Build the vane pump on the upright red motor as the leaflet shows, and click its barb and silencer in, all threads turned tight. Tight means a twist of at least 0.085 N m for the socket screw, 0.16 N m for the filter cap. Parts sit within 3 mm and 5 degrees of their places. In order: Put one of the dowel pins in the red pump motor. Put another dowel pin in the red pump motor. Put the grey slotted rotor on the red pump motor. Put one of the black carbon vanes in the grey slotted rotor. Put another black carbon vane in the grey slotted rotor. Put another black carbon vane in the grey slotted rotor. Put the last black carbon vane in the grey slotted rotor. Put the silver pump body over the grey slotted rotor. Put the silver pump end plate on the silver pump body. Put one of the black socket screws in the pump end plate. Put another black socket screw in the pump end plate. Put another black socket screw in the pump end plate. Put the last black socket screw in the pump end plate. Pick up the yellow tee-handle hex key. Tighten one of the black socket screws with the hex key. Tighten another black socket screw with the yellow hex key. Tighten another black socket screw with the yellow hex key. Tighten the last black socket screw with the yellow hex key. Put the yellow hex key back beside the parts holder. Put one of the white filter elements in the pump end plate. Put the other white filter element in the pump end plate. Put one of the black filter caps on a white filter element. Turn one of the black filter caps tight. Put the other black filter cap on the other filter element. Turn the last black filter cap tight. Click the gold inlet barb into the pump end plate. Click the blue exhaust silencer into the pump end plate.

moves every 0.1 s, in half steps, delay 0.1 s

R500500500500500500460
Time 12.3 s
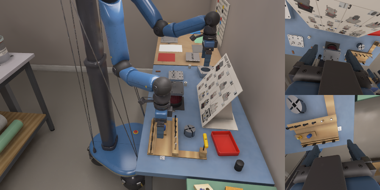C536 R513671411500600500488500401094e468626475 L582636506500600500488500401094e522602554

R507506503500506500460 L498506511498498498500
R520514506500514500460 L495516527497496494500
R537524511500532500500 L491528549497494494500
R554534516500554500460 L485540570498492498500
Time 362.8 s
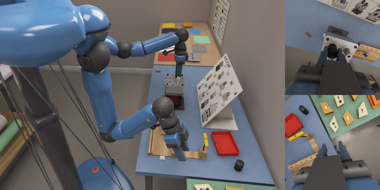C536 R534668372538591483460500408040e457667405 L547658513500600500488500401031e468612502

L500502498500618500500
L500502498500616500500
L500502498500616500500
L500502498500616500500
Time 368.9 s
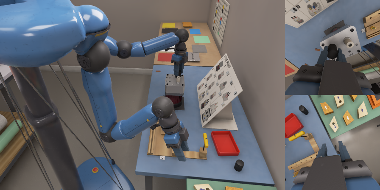C536 R534668372538591483460500408040e457667405 L547658513500600500421500439032e469612502

L498502498500616500500
L498502500500616500500
L498502500500616500500
L498502500500616500500
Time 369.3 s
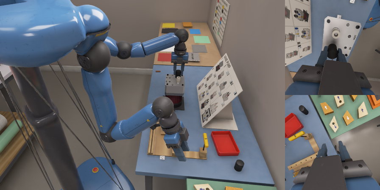C536 R534668372538591483460500408040e457667405 L546659513500600500403500524032e468613502

L498502500500616500500
L498502500500608500500
L500502500500568500500
hold
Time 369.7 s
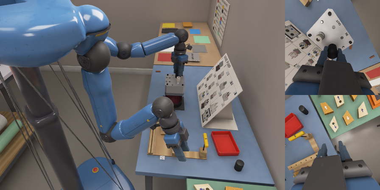C536 R534668372538591483460500408040e457667405 L546659513500600500456500590032e468613502

L500500500500504500500
hold
hold
L498500500500498500510
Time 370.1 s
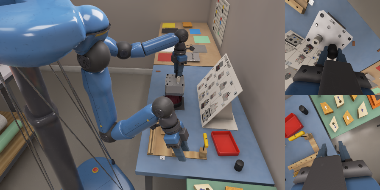C536 R534668372538591483460500408040e457667405 L546659513500600500466500594032e468613502

L498500500500498500508
L500500500500500500500
hold
L500500500500492500500
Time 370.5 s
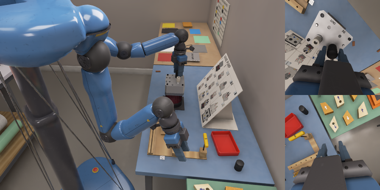C536 R534668372538591483460500408040e457667405 L546659513500600500465500594042e468613502

L500498500500450500500
L500498500500406500500
L500498498500388500500
L500498498500384500500
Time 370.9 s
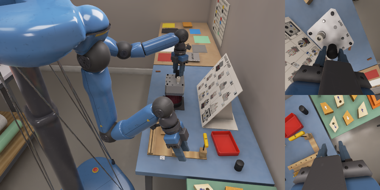C536 R534668372538591483460500408040e457667405 L546659513500600500433500574040e468613502

L500498500500384500500
L500500500500384500500
L500500500500382500500
L500500500500382500500
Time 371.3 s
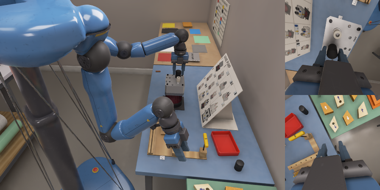C536 R534668372538591483460500408040e457667405 L546659513500600500400500495040e468613502

L500498500500384500500
L500498500500384500500
L500498500498384500500
L500500500498384500500
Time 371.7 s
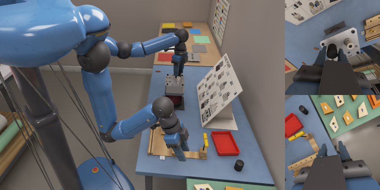C536 R534668372538591483460500408040e457667405 L547659513500600500442500418040e468613502

L500500502500384500500
L500500502500384500500
L500500500500384500500
L500498500500384500500
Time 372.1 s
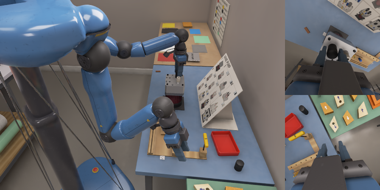C536 R534668372538591483460500408040e457667405 L547659513500600500527500404040e468613503

L500498500500384500500
L498500500500384500500
L498500500500382500500
L498500500500390500460
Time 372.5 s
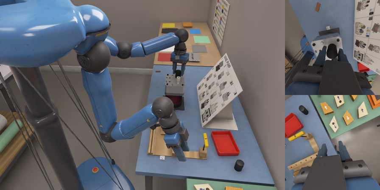C536 R534668372538591484460500408040e457667405 L547659513500600500592500461040e468613502

L500500500500434500500
L500500500500478500500
hold
hold
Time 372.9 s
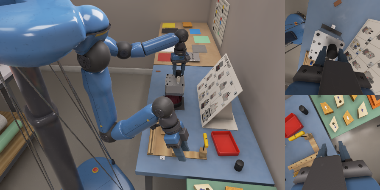C536 R534668372538591483460500408040e457667405 L547659513500600500599500513033e468613502

hold
L500498500500508500500
L500500500500550500500
L500500500500594500500
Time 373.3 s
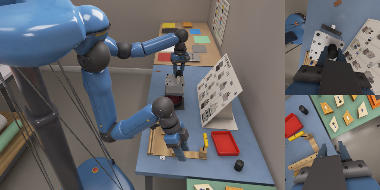C536 R534668372538591483460500408040e457667405 L547659513500600500599500511031e468613502

L500500500500612500500
L500500500500616500500
L500500500500618500500
L500500498500618500500
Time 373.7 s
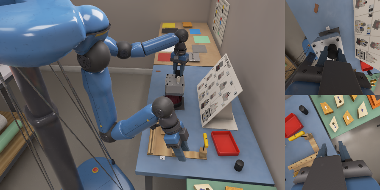C536 R534668372538591484460500408040e457667405 L547659513500600500577500436031e468613502

L500500498500616500500
L500500498500616500500
L500500498500616500500
L500500498500618500500
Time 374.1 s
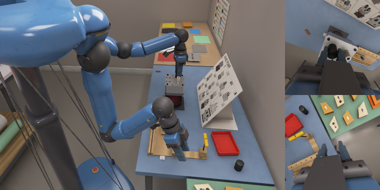C536 R534668372538591483460500408040e457667405 L547659513500600500498500400031e468613502

L500500498500618500500
L500500498500616500500
L500500498500616500500
L498500498500618500500
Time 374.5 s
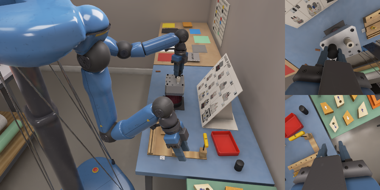C536 R534668372538591483460500408040e457667405 L547659513500600500421500439031e468613502

L498500498500616500500
L498500500500616500500
L498500500500616500500
L498500500500618500500
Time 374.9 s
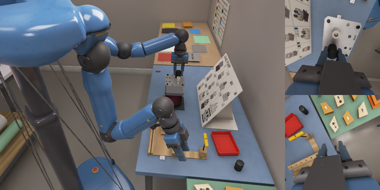C536 R534668372538591483460500408040e457667405 L546659513500600500403500524031e468613502

L498500500500618500500
L498500500500608500500
L498500500500566500500
L500500500500522500500
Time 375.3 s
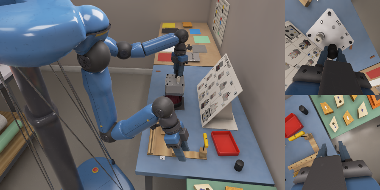C536 R534668372538591483460500408040e457667405 L546659513500600500456500590031e468613502

hold
hold
L498500500500500500510
L498500500500500500509
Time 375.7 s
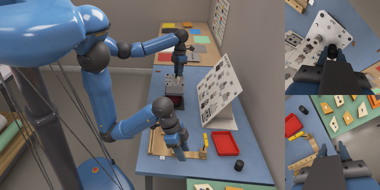C536 R534668372538591484460500408040e457667405 L546659513500600500465500594031e468613502

hold
hold
hold
hold
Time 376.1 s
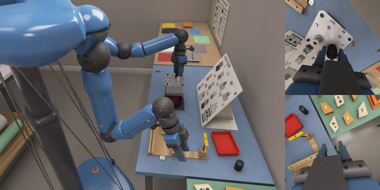C536 R534668372538591484460500408040e457667405 L546659513500600500465500594040e468614502

L502500500500492500500
L502498498500450500500
L500498498500406500500
L500498500500388500500
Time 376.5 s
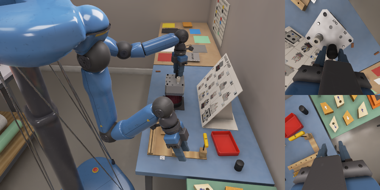C536 R534668372538591483460500408040e457667405 L546659513500600500450500587040e468613502

L500498500500384500500
L500498500500384500500
L500500500500384500500
L500500500500384500500
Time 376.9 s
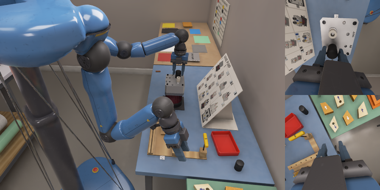C536 R534668372538591483460500408040e457667405 L546659513500600500401500517040e468613502

L500500500500382500500
L500498500500384500500
L500498500500384500500
L500498500500384500500
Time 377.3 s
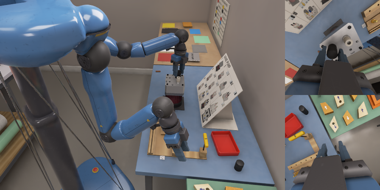C536 R534668372538591484460500408040e457667405 L547659513500600500425500434040e468613502

L500500500500384500500
L500500500500382500500
L500500500498382500500
L500500500498384500500
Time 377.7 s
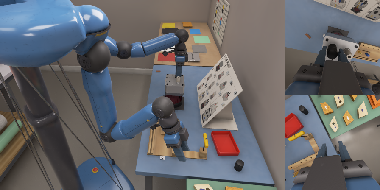C536 R534668372538591483460500408040e457667405 L547659513500600500506500400040e468613502

L500498502500384500500
L498498502500384500500
L498500500500384500500
L498500500500384500500
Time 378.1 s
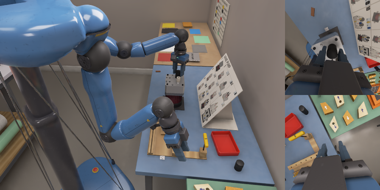C536 R534668372538591483460500408040e457667405 L547659513500600500582499442040e468613503

L500500500500392500460
L500500500500432500500
hold
hold
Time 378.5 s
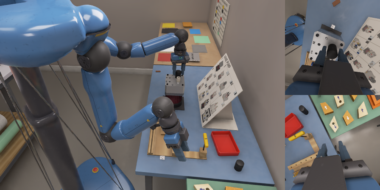C536 R534668372538591483460500408040e457667405 L547659513501600500599499512040e468613502

hold
hold
L500500500500508500500
L500500500500550500500
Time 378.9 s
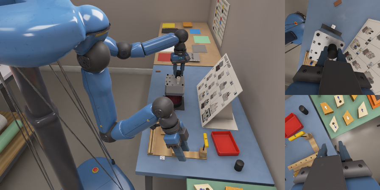C536 R534668372538591484460500408040e457667405 L547659513501600500599499513032e468613502

L500500500500594500500
L500500500500612500500
L500500500500616500500
L500500498500616500500
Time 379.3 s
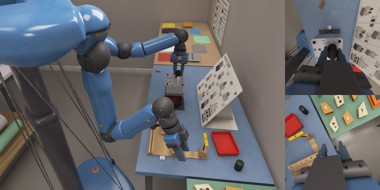C536 R534668372538591483460500408040e457667405 L547659513500600500589500455032e468613503

L500500498500616500500
L500500498500618500500
L500500498500616500500
L500500498500616500500
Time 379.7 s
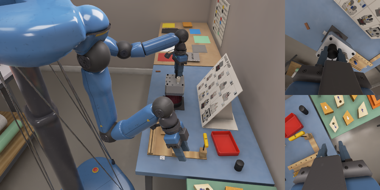C536 R534668372538591483460500408040e457667405 L547659513500600500520500402032e468613502

L500500498500618500500
L500500498500618500500
L498500498500616500500
L498500498500616500500
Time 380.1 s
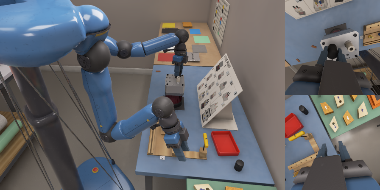C536 R534668372538591483460500408040e457667405 L547659513500600500436500423032e468613502

L498500498500616500500
L498500500500616500500
L498500500500618500500
L498500500500618500500
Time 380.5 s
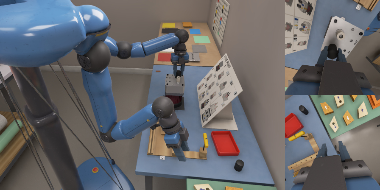C536 R534668372538591483460500408040e457667405 L546659513500600500400500502032e468613502

L498500500500616500500
L498500500500616500500
L498500500500610500500
L500500500500570500500
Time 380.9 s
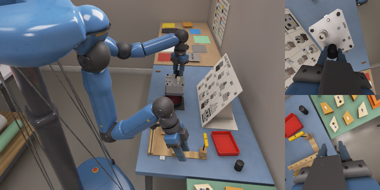C536 R534668372538591483460500408040e457667405 L546659513500600501438499579033e468613502

L500500500500526500500
hold
hold
L500500500500502500510
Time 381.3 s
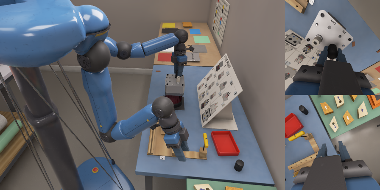C536 R534668372538591484460500408040e457667405 L546659513500600500464500593032e468614502

L500500500500502500509
hold
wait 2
L500500500500502500500
hold
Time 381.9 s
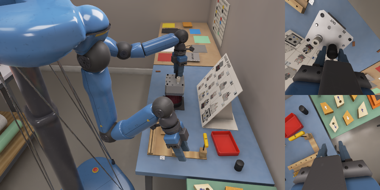C536 R534668372538591483460500408040e457667405 L546659513500600500465500594041e468614502

hold
R516506501500498502513 L498478500
R537512503501494504500 L498460500
R560520507503490507500 L496458503500498500500
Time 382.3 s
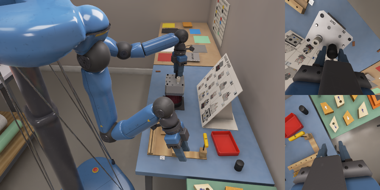C536 R535668372537591484461500408040e458667405 L546658513500600500465500594041e468613502

R575526508504486511500 L491466506500494498500
R573522508504486511500 L480478514500488490500
R561518509504486509500 L471492520502482479500
R554516508504486509500 L464498523503480473500
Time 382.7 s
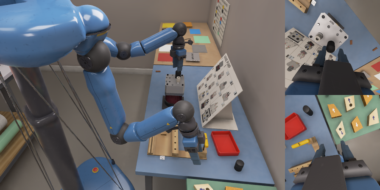C536 R550673373531594490469500405053e471665401 L544650514504600501461501592041e466617503

R561518511502484512500 L449500530500472469500
R574524514503480516500 L431504542496460468500
R585528516503476518500 L417510546492450471500
R589528518504476520500 L414514549487444476500
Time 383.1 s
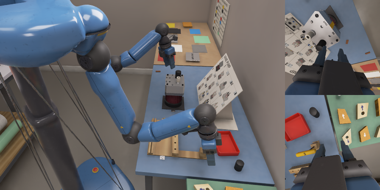C536 R565678376522597496482500402053e485661398 L533650521527596504442512581041e452637505

R589528519502476520500 L412516550482440479500
R587528520499478516500 L410516550478436482500
R583528521501480514500 L407518548475434486500
R579528519500484512500 L407520546471432487500
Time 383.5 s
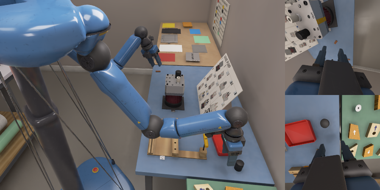C536 R585685380508600500500500400053e505650396 L513653532541591508417533545041e433653508

R562524515500488508500 L407520546469430488500
R541520510499492504500 L407518546467428488500
R521514504 L405518547465424488500
R508506500 L405518545466422490500
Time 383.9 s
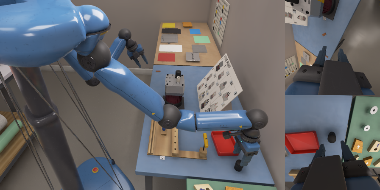C536 R598691384499600500510500401053e520637396 L492657543545589510412546488041e416660508

L404518543466422490500
L402520543464420491500
L404518543466420490500
L404516543468418490500
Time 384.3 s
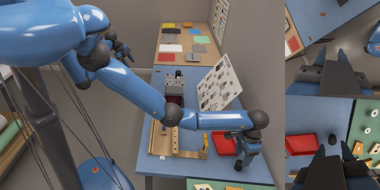C536 R599692384500600500510500401053e521636396 L471661552546588514442541429041e401665506

L402516543470416492500
L402516541472416491500
L400516542474416491500
L398516540476416492500
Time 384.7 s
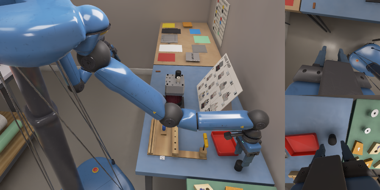C536 R599692384500600500510500401053e521636396 L449665562542588521501522403041e392667500

L397514538481416496500
L397512536485418495500
L392510533487420496500
L390508531489424498500
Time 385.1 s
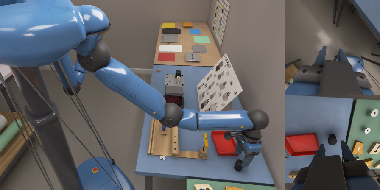C536 R599692384500600500510500401053e520636396 L426668570531590530561505421041e387667495

L392506529493428497500
L391502525498430498500
L390498519500434500500
L387494516502440502500
